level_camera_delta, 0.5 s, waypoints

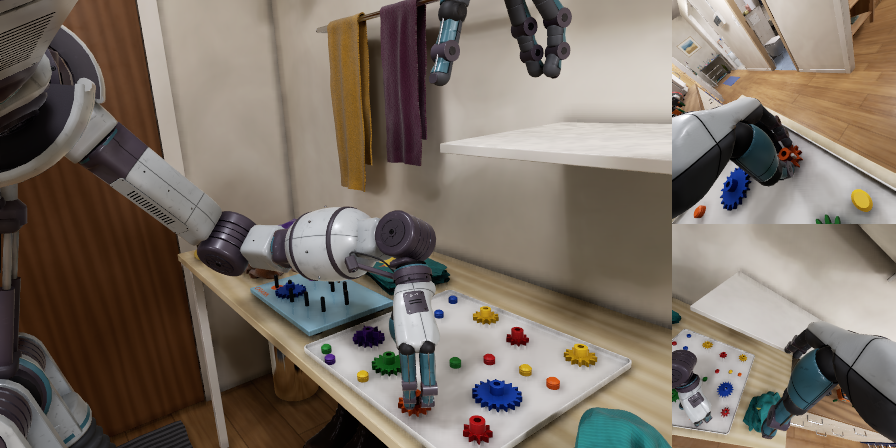R 183 -7 608, 0 100 0, 92 0 38, 119, tips 21 -14 152, 30 130 154, 6 130 155. L 87 483 714, 0 100 -2, -8 2 100, 24, tips 21 -35 153, 34 -79 155, 9 -80 155. Camera 518, -2 26 96, 100 8 0

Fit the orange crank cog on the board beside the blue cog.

R500500500t500500500i500500500 L500500500500500500487t500494500i500507500m500507500
